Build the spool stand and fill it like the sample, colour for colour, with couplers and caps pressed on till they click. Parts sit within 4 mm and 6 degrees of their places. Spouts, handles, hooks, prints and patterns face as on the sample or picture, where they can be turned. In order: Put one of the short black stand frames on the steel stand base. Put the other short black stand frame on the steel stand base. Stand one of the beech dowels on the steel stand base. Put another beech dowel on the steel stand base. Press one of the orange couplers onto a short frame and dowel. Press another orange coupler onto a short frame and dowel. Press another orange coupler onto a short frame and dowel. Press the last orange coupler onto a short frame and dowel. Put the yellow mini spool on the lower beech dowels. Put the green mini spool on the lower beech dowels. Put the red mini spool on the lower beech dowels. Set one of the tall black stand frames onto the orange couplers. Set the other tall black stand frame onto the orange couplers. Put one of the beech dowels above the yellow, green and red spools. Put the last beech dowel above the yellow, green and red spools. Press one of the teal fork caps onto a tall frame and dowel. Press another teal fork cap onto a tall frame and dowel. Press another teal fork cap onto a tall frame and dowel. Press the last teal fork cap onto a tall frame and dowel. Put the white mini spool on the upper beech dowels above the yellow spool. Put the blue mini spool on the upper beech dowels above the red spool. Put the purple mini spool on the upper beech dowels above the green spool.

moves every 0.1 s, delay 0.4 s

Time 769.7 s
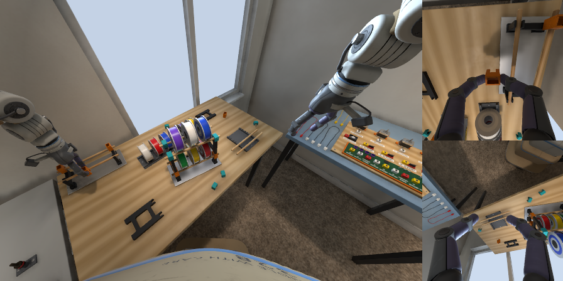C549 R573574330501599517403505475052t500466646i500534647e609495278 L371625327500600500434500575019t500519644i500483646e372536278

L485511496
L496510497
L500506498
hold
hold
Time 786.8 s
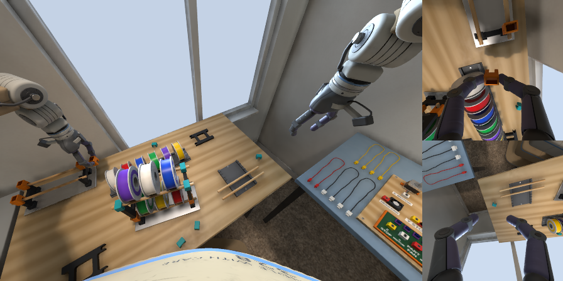C549 R574574330501599517403505475052t500466646i500534647e609495278 L380621337500600501467499595019t500516645i500481646e378534285

hold
hold
hold
hold
hold
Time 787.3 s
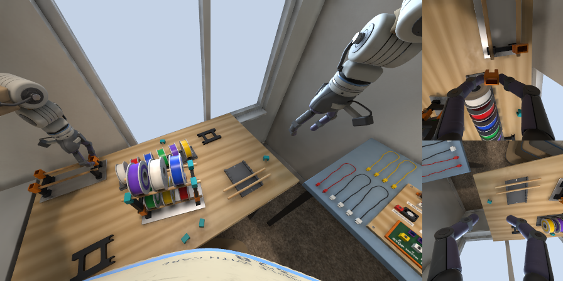C549 R573574330501599517403505475052t500466646i500534647e609495277 L380621337500600501467499595019t500516645i500481646e378534285

L496499496500499500500
L489501494500497500500e500497499
L482505491500494500500
L480508490500493500500
L486510492500495500500
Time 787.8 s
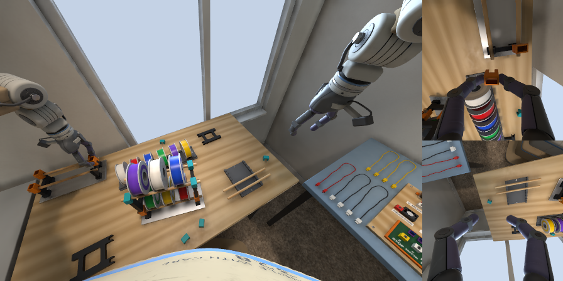C549 R573574330501599517403505475052t500466646i500534647e609495277 L380621337500600501467499595019t500516645i500481646e378534285

L494510496500497500500
L500505499
hold
hold
L501498498
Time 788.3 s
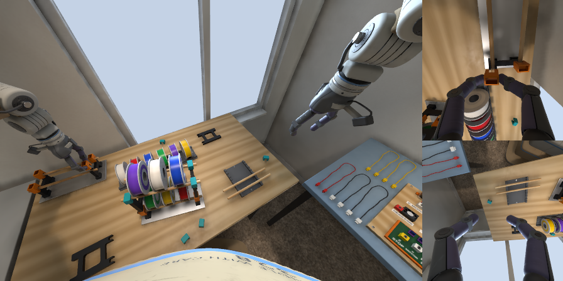C549 R573573330501599517403505475052t500466646i500534647e609495278 L371625333500600501459499591019t500516645i500481646e376535283

hold
L501501500498500500500
L500503501497500500500
L500502501498500500500
hold
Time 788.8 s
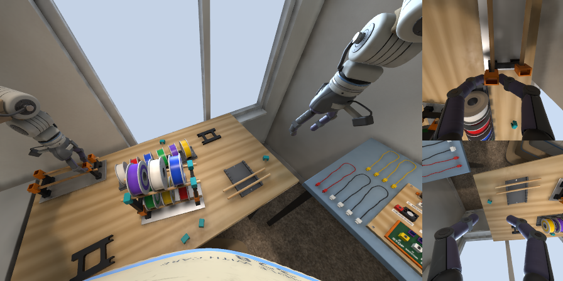C549 R573574330501599517403505475052t500466646i500534647e609495277 L371627333500600501458499591019t500516645i500481646e376536283

L501498498
hold
hold
hold
hold
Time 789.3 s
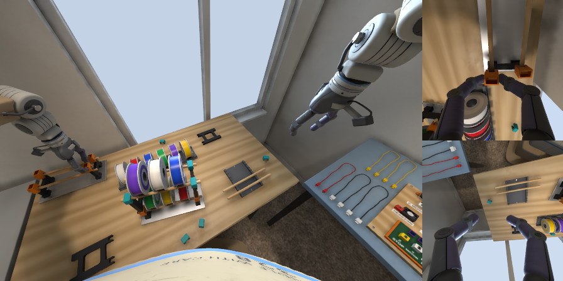C549 R573574330501599517403505475052t500466646i500534647e609495277 L370629334500600498458502591019t500516645i500481646e379537286

L501500498500500499500
L501502497
L501502498
L501502499501500500500
L501503499
L501504498
L502503498
